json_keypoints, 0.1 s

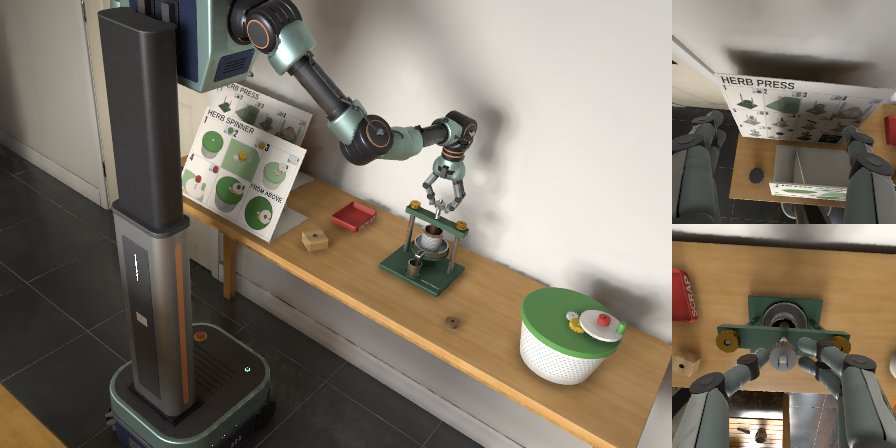R 450 -553 1002, 0 1 -100, 11 -99 -1, 31, tips 0 -25 145, 12 23 146, -12 24 146. L 441 259 1162, 50 2 -87, 5 -100 0, 126, tips 0 75 145, 12 -74 147, -12 -74 147. Base. Camera -927 -1119 1862, 69 46 -55, 60 -79 10
{"right": {"points": [449.4, -554.1, 1121.7, 446.9, -527.8, 1001.8, 452.4, -578.5, 1001.5], "thumb": [0.0, -24.6, 145.3], "index": [11.5, 23.4, 146.1], "middle": [-11.5, 23.6, 146.3]}, "left": {"points": [381.5, 256.6, 1266.1, 444.6, 186.5, 1162.0, 437.8, 332.5, 1162.1], "thumb": [0.0, 75.1, 145.4], "index": [11.5, -74.1, 146.5], "middle": [-11.5, -74.1, 146.5]}, "base": [0.0, 0.0, 0.000]}

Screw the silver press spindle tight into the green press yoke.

{"right": {"points": [450.7, -554.2, 1121.2, 435.0, -531.9, 1001.5, 465.6, -574.4, 1001.0], "thumb": [0.0, -25.6, 145.3], "index": [11.5, 23.9, 146.1]}, "left": {"points": [381.6, 256.4, 1266.2, 444.6, 186.3, 1162.0, 437.8, 332.2, 1162.1]}, "base": [0.1, -0.1, 0.000]}
